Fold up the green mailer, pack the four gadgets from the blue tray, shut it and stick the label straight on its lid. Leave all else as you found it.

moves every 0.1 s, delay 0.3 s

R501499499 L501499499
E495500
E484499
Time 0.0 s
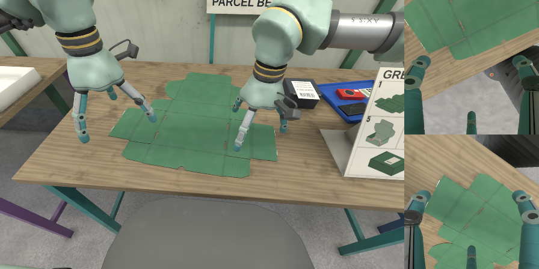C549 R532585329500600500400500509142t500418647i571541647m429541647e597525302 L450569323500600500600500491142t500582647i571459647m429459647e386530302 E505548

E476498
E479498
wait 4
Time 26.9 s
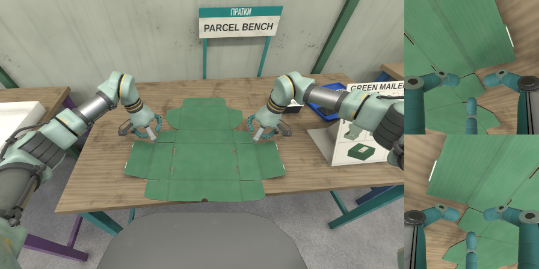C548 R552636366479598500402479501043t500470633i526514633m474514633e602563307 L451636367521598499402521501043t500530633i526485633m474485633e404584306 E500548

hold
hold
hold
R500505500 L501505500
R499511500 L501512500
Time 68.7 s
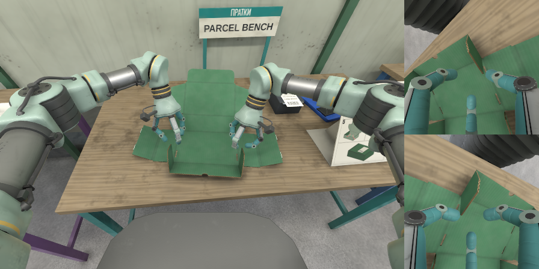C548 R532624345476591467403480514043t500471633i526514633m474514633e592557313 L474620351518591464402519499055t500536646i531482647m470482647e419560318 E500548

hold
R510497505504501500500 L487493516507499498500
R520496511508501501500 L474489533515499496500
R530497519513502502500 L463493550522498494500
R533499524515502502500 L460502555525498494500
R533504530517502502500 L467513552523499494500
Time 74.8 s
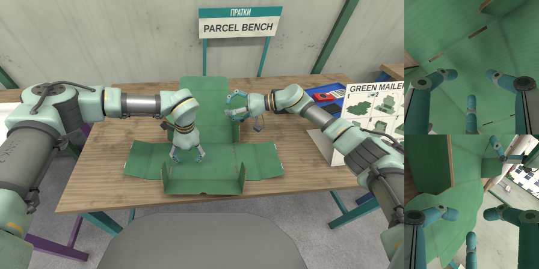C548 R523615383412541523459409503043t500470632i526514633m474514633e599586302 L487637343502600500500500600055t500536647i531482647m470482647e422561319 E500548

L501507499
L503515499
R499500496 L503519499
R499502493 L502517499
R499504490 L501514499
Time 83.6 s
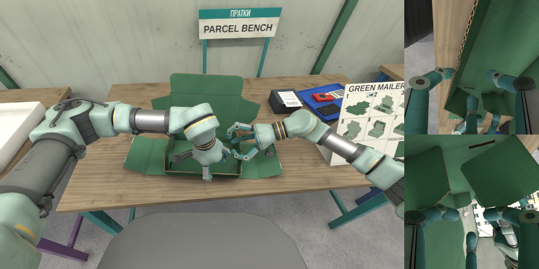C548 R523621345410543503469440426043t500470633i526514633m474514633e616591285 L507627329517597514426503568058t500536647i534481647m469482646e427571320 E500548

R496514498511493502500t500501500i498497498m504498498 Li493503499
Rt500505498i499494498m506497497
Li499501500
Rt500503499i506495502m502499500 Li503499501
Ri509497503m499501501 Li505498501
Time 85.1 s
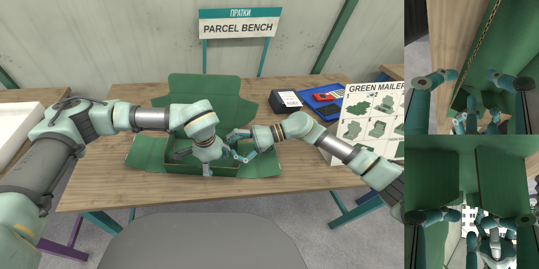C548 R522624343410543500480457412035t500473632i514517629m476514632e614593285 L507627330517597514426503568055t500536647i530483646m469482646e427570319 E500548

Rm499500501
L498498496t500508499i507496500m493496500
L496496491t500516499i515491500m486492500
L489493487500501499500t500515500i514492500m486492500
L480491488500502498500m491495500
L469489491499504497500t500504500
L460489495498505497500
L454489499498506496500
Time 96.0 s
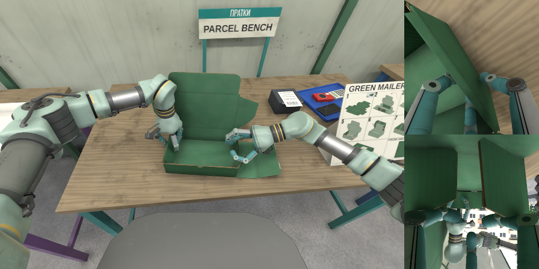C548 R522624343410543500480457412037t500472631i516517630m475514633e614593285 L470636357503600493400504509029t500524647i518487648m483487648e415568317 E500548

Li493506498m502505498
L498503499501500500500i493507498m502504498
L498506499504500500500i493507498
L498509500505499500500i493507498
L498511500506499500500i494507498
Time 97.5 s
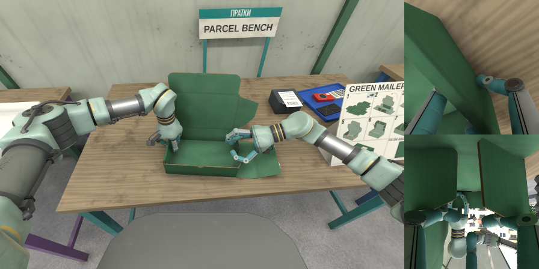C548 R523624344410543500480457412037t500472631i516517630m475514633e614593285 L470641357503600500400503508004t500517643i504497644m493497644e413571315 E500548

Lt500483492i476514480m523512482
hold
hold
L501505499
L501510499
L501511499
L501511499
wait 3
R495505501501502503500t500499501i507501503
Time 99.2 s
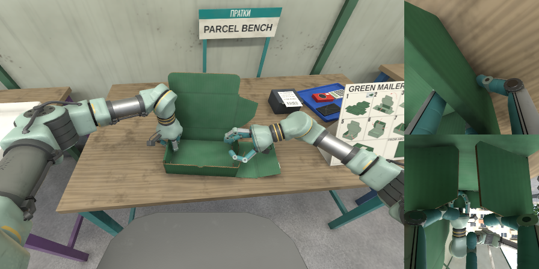C548 R522623345410543502478457412048t500467637i520521635m471517637e614594286 L470642358503600500400503508003t500517644i504498644m494498643e413572316 E500548

R492474501501502500500i512502500 L500506498t500490496i484509489m515507491
R483478496498502490500t500499500i500499500
R472487490495502479500t500499500i495497500 Lm514507491
R462494485493503470500i494498500
R458498484493504465500
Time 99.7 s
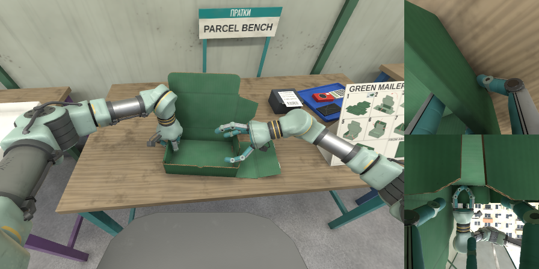C548 R519618346409541507474457413103t500443647i556532647m451529647e614592286 L470643357503600500400503508003t500518644i504498644m494498643e413572315 E500548

R457500484493505464500 Li485509489
R459501485494506465500
R460501486494507466500
R462501486495507467500
R462501486496507467500
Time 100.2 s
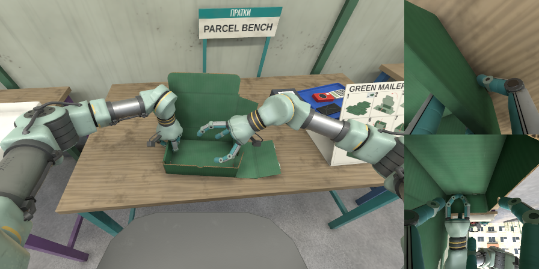C548 R507616341429570505458462418100t500442647i551529647m450529647e607578300 L470643357503600500400503508003t500518644i504498644m494498644e413572315 E500548

R462501486496507467500
R461502486497507468500
R463501486497506469500
R473501489498504477500
hold
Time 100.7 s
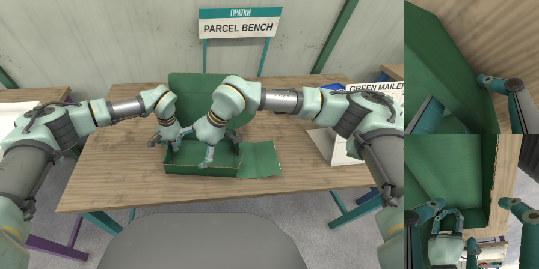C548 R494618336461592503439477424100t500442647i551529647m450529647e581562317 L470643357503600500400503508003t500518644i504498644m494498644e413572315 E500548

hold
Li485509489m514507491
hold
R500499499
R499500499
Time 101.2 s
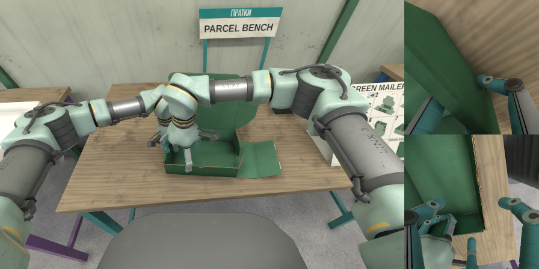C548 R484619332494600502430497428099t500442647i551529647m450529647e558552322 L471643357504600500400504508003t500518644i504498644m494498644e414572315 E500548

R498504499
R497509499
R497513499500499500500
R497515499
R500514498
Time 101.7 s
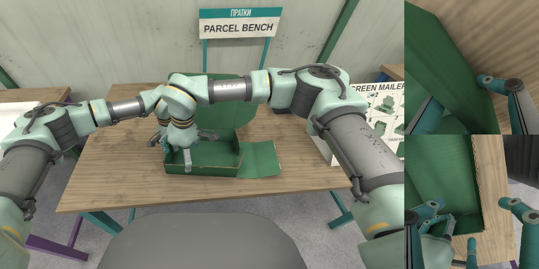C548 R484619332494600501430497428099t500442647i551529647m450529647e557552322 L471643357503600500400503508003t500518644i504498644m494498644e414572315 E500548

R502512498
R505511498
R506513497m499500500
R507515497
R507517497m501499501
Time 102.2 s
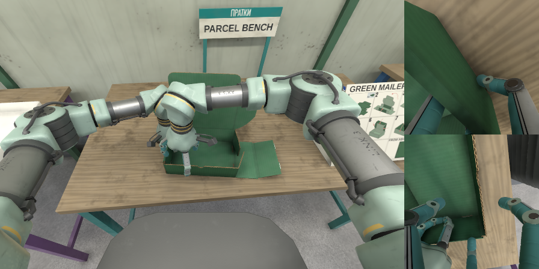C548 R483624332493600502431497428099t500442647i551529647m451529647e556556322 L471643357503600500400503508003t500518644i504498644m494498644e414572315 E500548

hold
Rm504497503
Rm506495503
Rm508494504
R501512498m509493504
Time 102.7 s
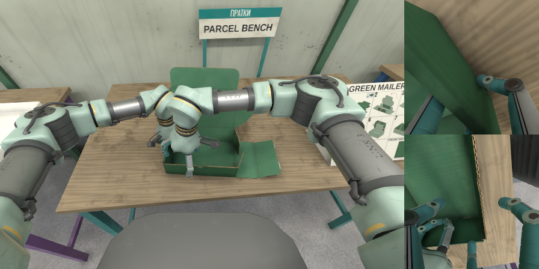C548 R484625332490599503431495428103t500442647i551529647m446532644e560558323 L470643358503600500400503508003t500518644i504498644m494498644e413572315 E500548

Rm510492504
Rm511491504
R502513497m511491504 Lt500491496i486508490
R504516497m512490503 L499505499t500492497i487507491m512505493
R505520497m512490503 L498506499t500493498i488507493m511505494
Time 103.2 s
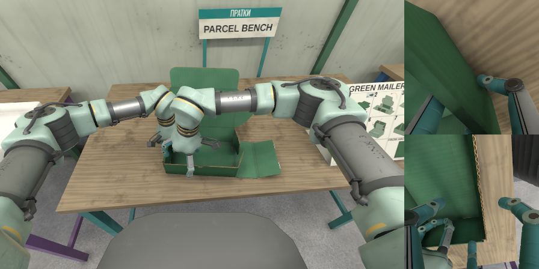C548 R484626333488599503431494427104t500442647i551529647m445533645e561559322 L470643358503600500400503508003t500518644i504498644m494498644e413572315 E500548

R507523496m513489503 Lt500494498i489506493m510504494
R508525496m513488503
R509527496m515487503 Li490506494m509504495
R508529496m517486503 Lt500495498
Rm519484504 Li491506494
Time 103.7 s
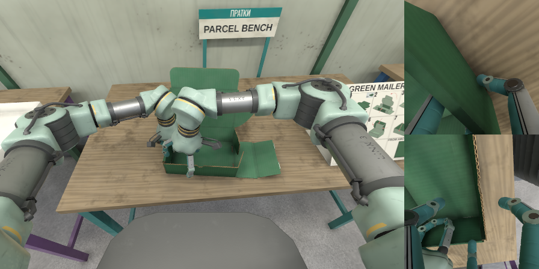C548 R485626333486599504432493427104t500442647i551529647m446533646e562560323 L470643358503600500400503508004t500518644i504497645m493497644e413573315 E500548

Rm522482504
Rm525480504
Rm527478503 Lm509504495
Rm529476503
Rm530475502
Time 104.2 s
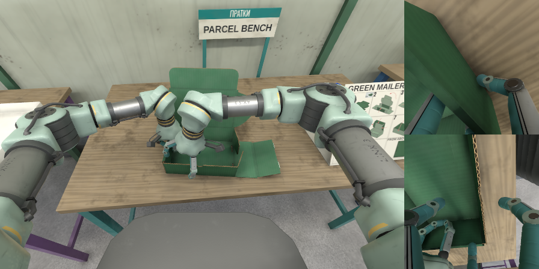C548 R486628333483598505432491427108t500442647i551529647m440537645e565562322 L470643358503600500400503508004t500518644i504497644m493497644e413573316 E500548

Rm532474502
Rm533473502
Rm535472501
Rm535471500
Rm535471500
hold
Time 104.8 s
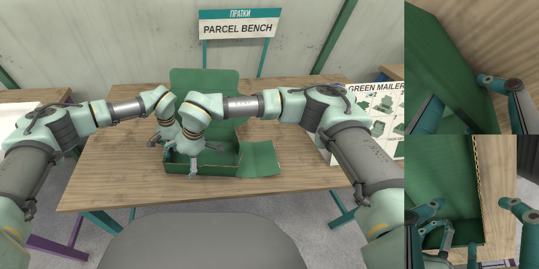C548 R486628333482598505432491427107t500442647i551529647m442535645e565562322 L470643358504600500400504508004t500518644i504497644m493497644e413573316 E500548

Rm535471499
L499500501
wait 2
Rm535471498
L500500500
R507524496
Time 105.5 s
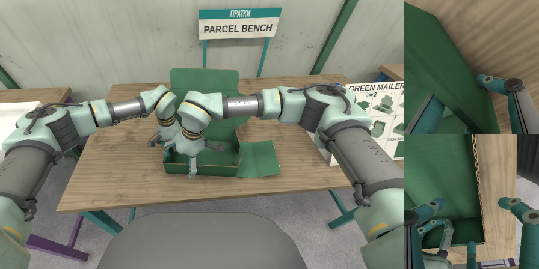C548 R485628333482598505433491427105t500442647i551529647m444533645e565562322 L470643358503600500400503508004t500518644i504497645m493497644e414573316 E500548

hold
hold
Rm523482499 Li492506494m508504495
Rm487512502
Rm478520503 Li492506494m507504495
Rm480517501 Li493506494
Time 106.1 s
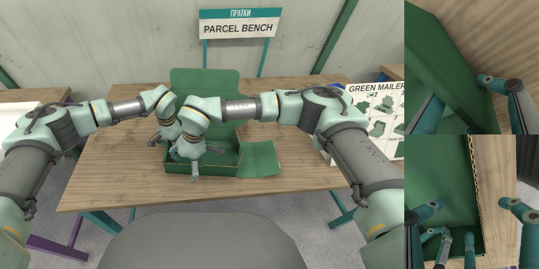C548 R488632332486599503432492427089t500442647i551529647m462517646e563564322 L470643358503600500400503508005t500518644i504497645m493497644e414572316 E500548

hold
Rm495504499 Lm506504495
hold
R500498499 Lt500496499i496505496m504503497
R497492499 Lt500498499i501502498m499501499
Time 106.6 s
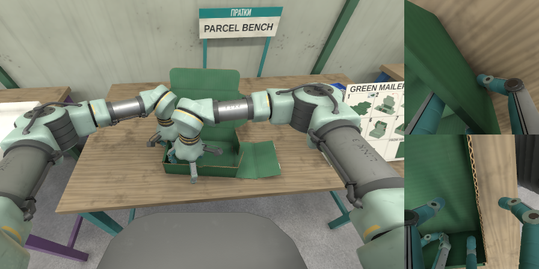C548 R488634331493600501431496428098t500442647i551529647m452527647e560562321 L470643357503600500400503508005t500518644i504497644m493497644e414572314 E500548

R493484500 Lt500501500i504500500m496500500
R490477501 L500500497t500502500i505499501m495499501
R489475502 L500500495t500503500i506499501m494499501
R490475502 L500498494t500504500i505498501m495498501
R492475501 L500496493500499500500t500512501i520489502m484490502
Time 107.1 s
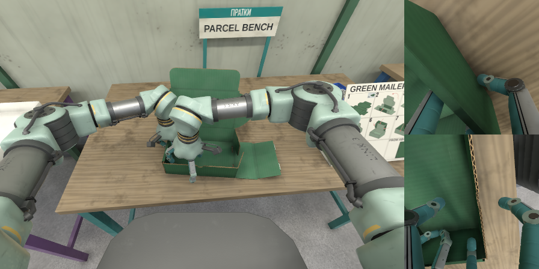C548 R486632331494600501431497428100t500442647i551529647m450529647e559561321 L470643357503600500400503508009t500520645i506496644m490496643e414572314 E500548

R497473500 L501494493t500520502i531482502m475483502
R505470499 L501492494t500526501i538478499m466477500
R517476493500503501500 L501491494t500519501i527484499m478485500
R530485488500507502500 L501491494t500508500i509495500m492495500
R543495487500512503500 L503493493500499500500t500499500i498501501m501501501
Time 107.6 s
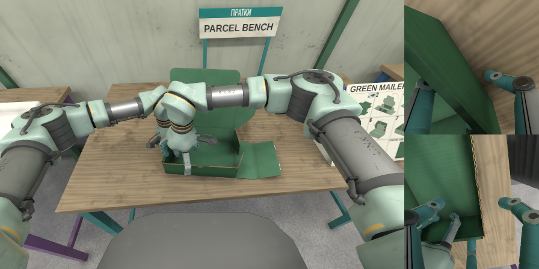C548 R483622332494600501431497428100t500442647i551529647m450529647e556555322 L470643355504600500400504508054t500537646i530484646m470484646e413572314 E500548

R553499490499516504500 L505495493t500498500m503502501
R563502498498521505500 L506497492i496502501
R571503506497525506500 L506498492m502501500
R571504512497526505500 L506498491m501500500
R566504516497525505500 L506499491500500499500
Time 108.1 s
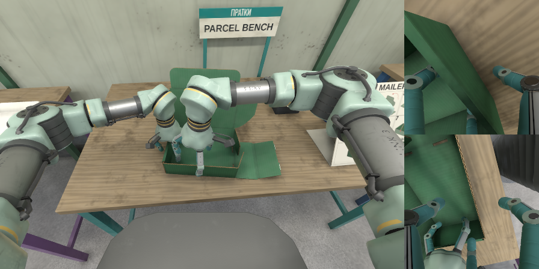C548 R494618329491600502424495435100t500442647i551529647m450529647e569553321 L471641353504600500400504507083t500548647i544475646m457475646e412571314 E500548

R558503517497523504500 L508501492
R552504518497521504500 L509504495
R548504518496520504500 L509507497
R547504518496519504500 L507510498
R546505518496518504500 L504511498
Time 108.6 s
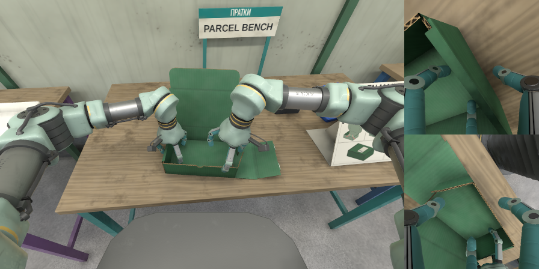C548 R518619333485599502408487462100t500442647i551529647m450529647e595557312 L473640351504600500400504507080t500548647i542476647m458476647e411572313 E500548

R546505518497518504500 L502512499
R548506517496519504500 L500510499
R548509517496520504500
R535515514496516503500 Lt500499500i499498500
R517523509 Li499498501
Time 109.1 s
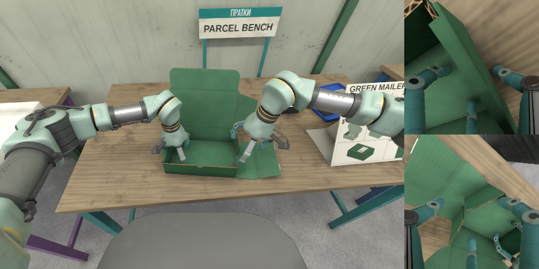C548 R538621341479598502403480489100t500442647i551529647m450529647e608561303 L476643350505600500400505507080t500549647i542477646m458476646e413574314 E500548

R499526504499504501500
R489526502 L499509498500500500500i499497501
R483519501 Lt500498500m500498501
R481512501 Li498496501
R479506501 Li498496502
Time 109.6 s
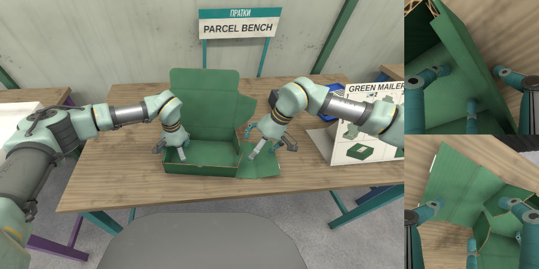C548 R548628346476597501403476506100t500442647i551529647m450529647e614565298 L475643351505600500400505506080t500549646i542478646m458477646e413574315 E500548

R478503501e485501512 Lt500498501
R483501501
R490499500 Li497495502
R505497499 Lt500498500m500498501
R517494499500499500500
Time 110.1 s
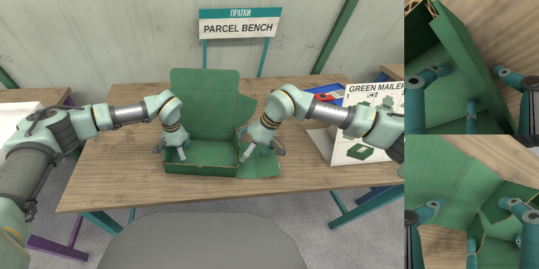C548 R541633346476597502403476506100t500442647i550529647m450529647e610569301 L476643351505600500400505506080t500549647i542477646m459476646e413574315 E500548

R527489498503492503500
R531485498505482506500 L500510498t500498500i497495501
R534481497509473509500
R536479497511467511500
R538478497514465512500 Li497494501
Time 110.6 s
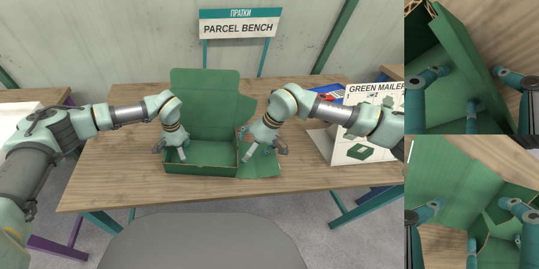C548 R544632346475597502403475503099t500442647i550529647m450529647e611567300 L476643351505600499400505506080t500548647i542477647m459476646e414574315 E500548

R539477497516463513500
R540476498518462513500 Li496494501m499498501
R540476498519462513500
R540475498521462513500
R539476497522464513500
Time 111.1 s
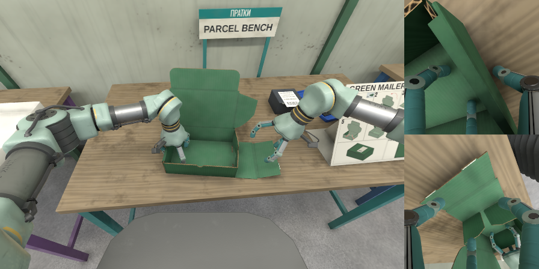C548 R556625345462592503414465463099t500442647i550529647m450529647e623564289 L475643351505600500400505506080t500548647i542477647m459476647e413574315 E500548

R530481498518473510500
Li496493501
hold
hold
hold
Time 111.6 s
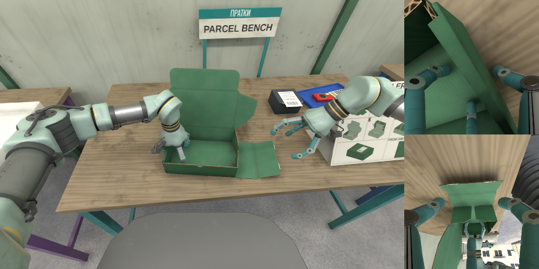C548 R572615344444583504450470419099t500442647i550529647m450529647e631562278 L475643351505600500400505507080t500548647i542477647m458476647e413574315 E500548

hold
hold
hold
Li495492501
R500500501
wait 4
Rt500499500i501501500m499501500
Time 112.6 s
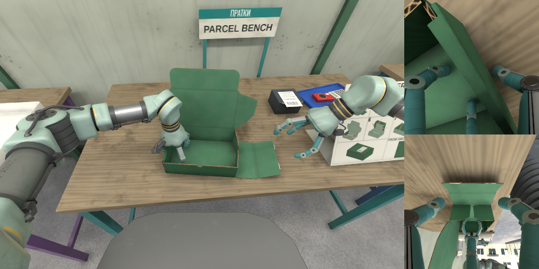C548 R573614345443582504453472416099t500442647i550529647m450529647e632562277 L475643351505600500400505507080t500548647i542476647m458476647e413574315 E500548

Rt500494501i505503501m494503501 Li497496500
Rt500486501i513507501m487508501
Rt500482501i517510500m482510500
Rt500485500i515509499m485509499 Li497498501
Li498499501
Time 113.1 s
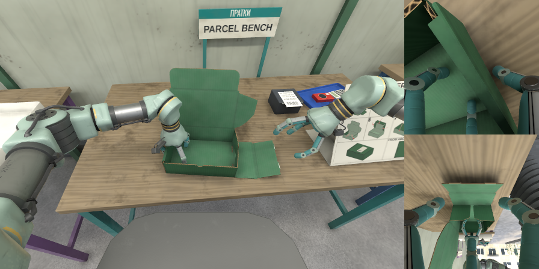C548 R573615345443582504453472416103t500440647i552530647m448530647e632562277 L475643351505600500400505506080t500548647i540473647m458476647e413574315 E500548

Rt500494498
Lt500498499i498500501
Rt500499499
R499511500t500511500i493496500m507496500 Li498501501m499497501
R498536500t500514500i489494500m511494500 Lt500501500
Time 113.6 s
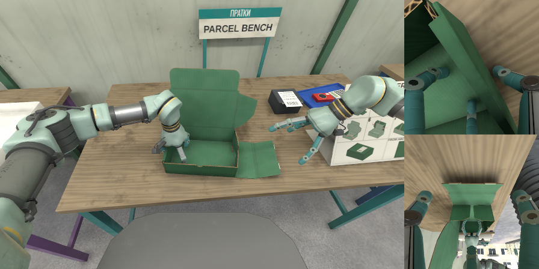C548 R573615345443582504453472416142t500419647i571541647m429541647e632562277 L475643351505600500400505506080t500548647i541473646m459476647e413574315 E500548

R498558499t500511500m510494500 Lt500502501i498501501
R498566499t500507500i492495499m509494499 Li499501501m498495501
R499556499t500505500i491495499m510494499 Li499502502
R499536500t500505500i490494500m510494500 Lt500503501
Rt500506500i490494500m505497500
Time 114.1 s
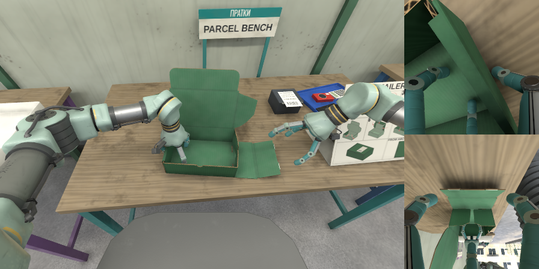C548 R573622345443582504453472416124t500431646i561536647m439535647e631565277 L476643351506600500400506506078t500546646i541474646m459477647e413574315 E500548

Rt500507500i495497500m505497500 Li499502501
Rt500507500i496497500m504498500 Lm499495500
Rt500502500i499499500m502499500 Lt500503500
Rt500502500i490494500m509495500
Rt500499500i499499500m502499500 Lm500498500
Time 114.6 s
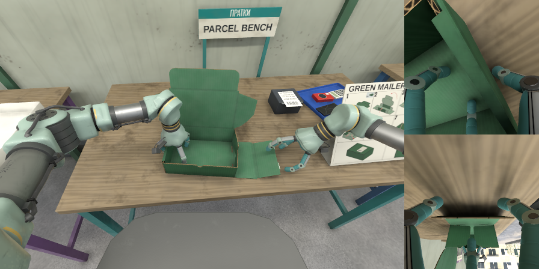C548 R572637345443582504453472416101t500439647i549528647m450529646e629572278 L476643351505600500400505506080t500547647i541475647m458476647e413574315 E500548

Rt500504500 Li500502501
Ri503502500
Lm500500501
Lm501500501
hold
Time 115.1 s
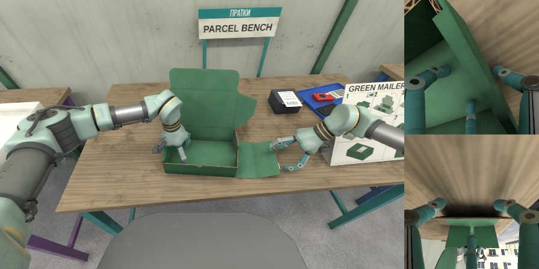C548 R572637345443582504453472416089t500444647i544525647m456525646e629572278 L476643351505600500400505506081t500548646i541476647m457474646e413574315 E500548

Lt500502501m501501501
hold
Li501502501
Lm502502500
hold
Lm502502500
Lm502503500
Li501501501
R498498499
Lm503504500
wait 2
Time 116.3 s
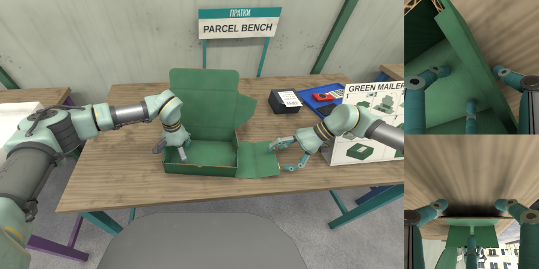C548 R572637345443582504453472416089t500447647i545526647m455526646e629572278 L476643351505600500400505506081t500548647i541476647m457474647e413574315 E500548

R490503499 Lm503504500
R482506498500501500500 Li502501501
R473507498
R469504500
R469498501
R471492502
